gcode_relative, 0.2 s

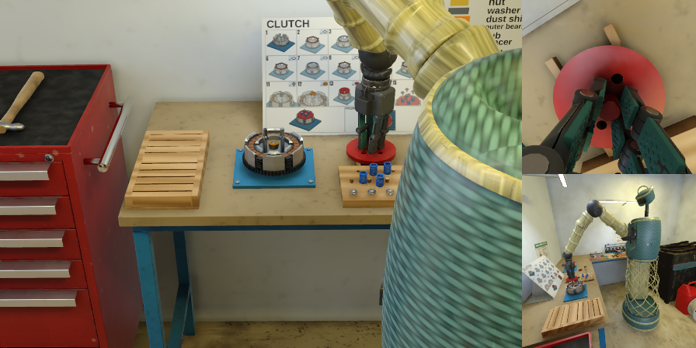R 379 -814 41, 0 1 -100, -90 44 0, 19. Base. Camera 103 688 895, 30 -80 -53, -94 -34 -3

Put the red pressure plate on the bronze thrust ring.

G91 G1 X0.0 Y0.5 Z3.4 A0.0 B0.0 C0.0 S0.0
